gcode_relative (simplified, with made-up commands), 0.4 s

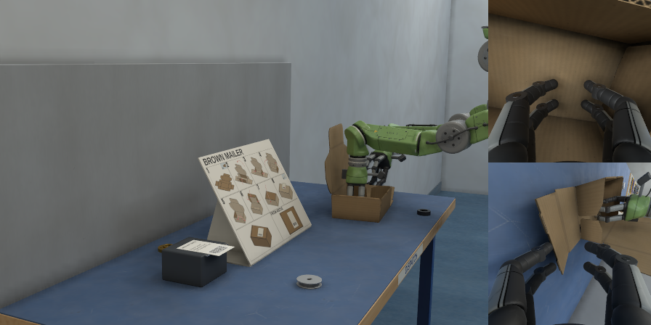R 489 -274 909, 34 73 -59, 24 54 80, 49, tips 18 -33 147, 18 31 147, -18 31 147, -18 -31 146. L 539 18 858, 1 0 -100, 1 100 0, 39, tips 18 29 147, 18 -26 147, -18 -26 147, -18 27 147. Base. Camera 497 2014 1350, 20 -96 -17, -98 -21 0

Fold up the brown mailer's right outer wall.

T1 G91 G1 X4.5 Y29.4 Z26.1 A3.0 B-1.6 C0.1 S41.4
T1 M100 (thumb) -0.1 0.7 -1.1
T2 G91 G1 X-0.2 Y0.2 Z-0.6 A0.0 B0.0 C0.0 S46.4
T2 M100 (thumb) 0.1 -4.0 -0.2
T2 M100 (middle) 0.0 1.5 -0.8
T2 M100 (ring) 0.0 -2.1 -0.2
